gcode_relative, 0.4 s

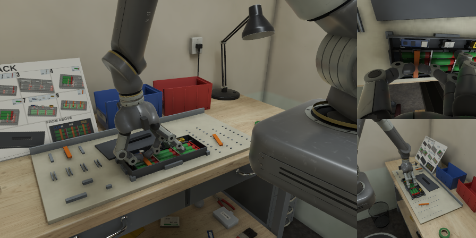R 480 173 41, -2 -14 -99, -12 -98 14, 4, tips 0 -15 158, 30 95 176, 0 13 160, -30 107 170. Base. Camera -79 515 436, 71 -59 -39, -64 -77 1

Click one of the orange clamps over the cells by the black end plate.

G91 G1 X0.3 Y0.1 Z-8.4 A0.0 B0.0 C0.0 S0.0
M100 (ring) 0.0 -4.6 2.8
